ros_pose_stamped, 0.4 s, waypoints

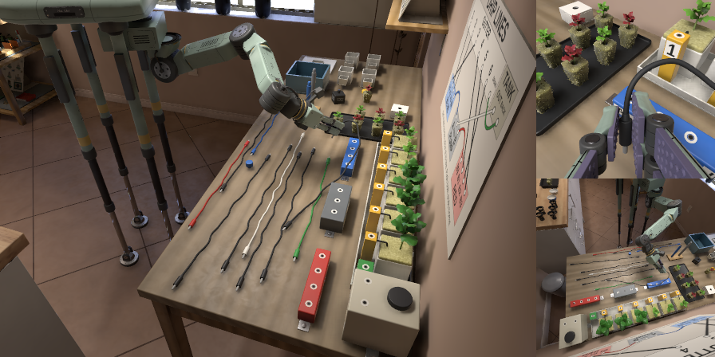R 806 -433 102, 80 23 -55, 28 -96 2, 11. Base. Camera 535 -1446 724, 4 78 -63, 100 -6 -1
pose: {position: {x: 0.8055, y: -0.4327, z: 0.1020}, orientation: {x: -0.872, y: -0.130, z: -0.469, w: 0.060}}
gripper: {position: 0.0108}
base: {forward: 0.0000, left: 0.0000, turn_left: 0.000}

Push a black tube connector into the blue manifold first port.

pose: {position: {x: 0.8433, y: -0.4315, z: 0.0997}, orientation: {x: -0.733, y: -0.112, z: -0.666, w: 0.083}}
gripper: {position: 0.0001}
